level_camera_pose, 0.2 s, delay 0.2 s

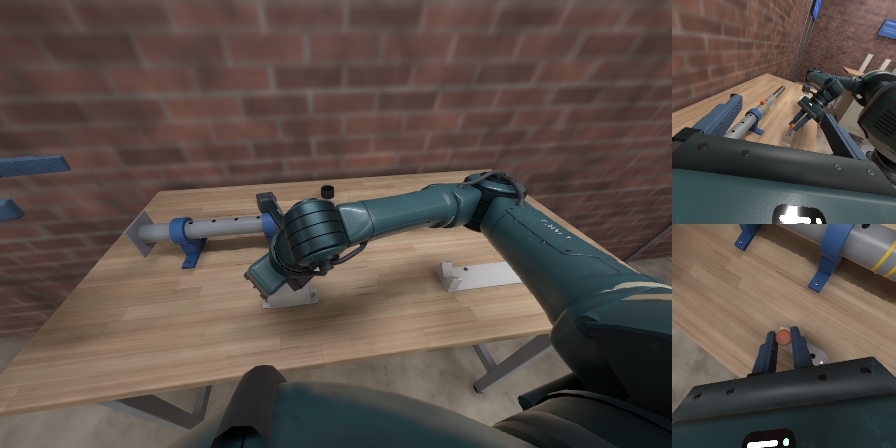R -119 340 254, -46 82 34, 61 1 79, 19. L -368 139 237, 91 7 41, 41 -1 -91, 110. Base. Camera 433, 0 65 76, 100 0 0
R470585314454582534561501579019 L408535309591507541541499409110 B500500500

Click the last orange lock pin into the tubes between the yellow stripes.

R473563318456582536563500578000
